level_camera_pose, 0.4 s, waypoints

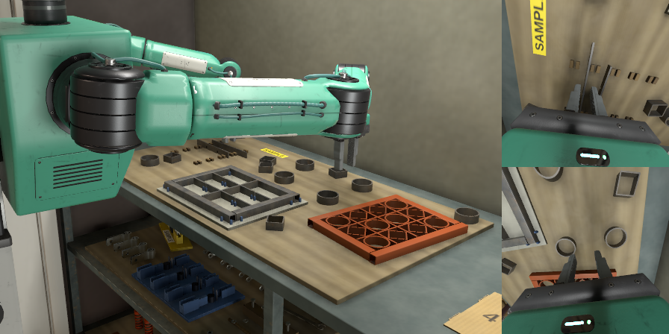R 236 461 1363, -1 100 0, 77 1 63, 36. L -64 506 1728, 0 100 0, -76 0 -65, 20. Base. Camera 1422, 0 33 94, 100 -1 0
R559615591499600500577501563036 L484626682500600500424500435020 B500500500

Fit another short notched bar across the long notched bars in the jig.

R559615591500600500577501563036 L484632682500600500424500435020
